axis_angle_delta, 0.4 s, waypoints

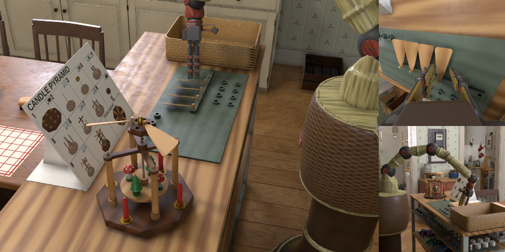R 633 -258 58, -10 41 -91, 13 -90 -42, 44. Base. Camera 308 1301 907, 17 -80 -57, -97 -22 2

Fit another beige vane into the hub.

position: -0.2 0.8 -1.7; rotation: 0.14 0.19 -0.97 0.5
base: 0.0 0.0 0.0
